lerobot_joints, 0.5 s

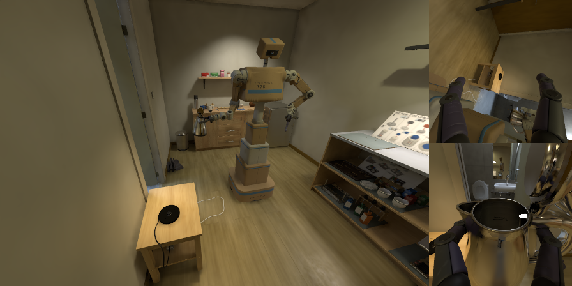R joints -27 -11 32 103 57 -5 106, 51 -650 192, -3 -99 -14, -100 3 0, 107, tips 0 -61 147, 0 63 147. L joints 17 59 -122 108 63 6 -147, 206 215 139, 69 -62 -37, 28 -25 93, 126, tips 0 75 146, 0 -74 147. Torso joints 705. Base. Camera 1397 -791 615, -88 19 -44, 21 98 0
{"right_j1.pos": -26.9, "right_j2.pos": -10.7, "right_j3.pos": 31.6, "right_j4.pos": 102.9, "right_j5.pos": 56.5, "right_j6.pos": -4.5, "right_j7.pos": 105.9, "right_grip.pos": 85, "right_thumb_x.pos": 0.0, "right_thumb_y.pos": -60.7, "right_thumb_z.pos": 147.1, "right_index_x.pos": 0.0, "right_index_y.pos": 62.9, "right_index_z.pos": 147.5, "left_j1.pos": 17.4, "left_j2.pos": 58.7, "left_j3.pos": -121.6, "left_j4.pos": 107.8, "left_j5.pos": 63.2, "left_j6.pos": 6.1, "left_j7.pos": -146.5, "left_grip.pos": 100, "left_thumb_x.pos": 0.0, "left_thumb_y.pos": 75.0, "left_thumb_z.pos": 146.0, "left_index_x.pos": 0.0, "left_index_y.pos": -74.0, "left_index_z.pos": 146.7, "t1.pos": 704.7, "forward.pos": 0.0, "left.pos": 0.0, "turn_left.pos": 0.0}

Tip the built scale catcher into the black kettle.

{"right_j1.pos": -26.9, "right_j2.pos": -10.7, "right_j3.pos": 31.5, "right_j4.pos": 103.3, "right_j5.pos": 56.6, "right_j6.pos": -4.7, "right_j7.pos": 105.6, "right_grip.pos": 73, "right_thumb_x.pos": 0.0, "right_thumb_y.pos": -27.1, "right_thumb_z.pos": 146.9, "right_index_x.pos": 0.0, "right_index_y.pos": 18.2, "right_index_z.pos": 148.5, "left_j1.pos": 17.4, "left_j2.pos": 58.7, "left_j3.pos": -121.6, "left_j4.pos": 107.7, "left_j5.pos": 63.2, "left_j6.pos": 6.1, "left_j7.pos": -146.4, "left_grip.pos": 100, "left_thumb_x.pos": 0.0, "left_thumb_y.pos": 74.9, "left_thumb_z.pos": 146.1, "left_index_x.pos": 0.0, "left_index_y.pos": -74.0, "left_index_z.pos": 146.7, "t1.pos": 704.8, "forward.pos": -5.6, "left.pos": -1.2, "turn_left.pos": -0.8}
